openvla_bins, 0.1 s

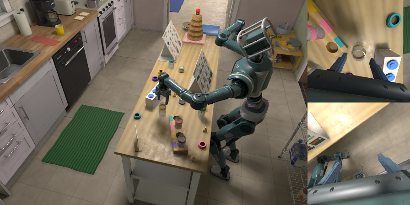R 742 -523 2128, 0 74 67, 56 -56 61, 110. L 67 -11 1718, 0 74 67, -71 -47 52, 67. Base. Camera 1297, 0 -74 -67

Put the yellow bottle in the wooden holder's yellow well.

128 128 128 128 128 128 255 128 134 133 128 128 128 156 128 128 128
